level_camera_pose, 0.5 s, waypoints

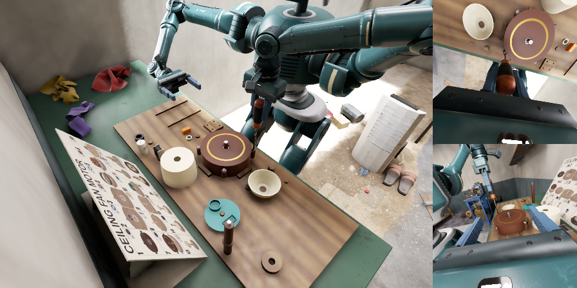R -115 475 742, 63 -1 -77, -77 0 -63, 100. L 122 439 567, -1 100 1, -70 -1 72, 29. Base. Camera 1485, -1 71 71, 100 1 0
R471619435563499423423500437100 L531610392499600501430499572029 B500500500

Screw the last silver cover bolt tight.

R471619435563500422422500437100 L531611392498600501406498535000
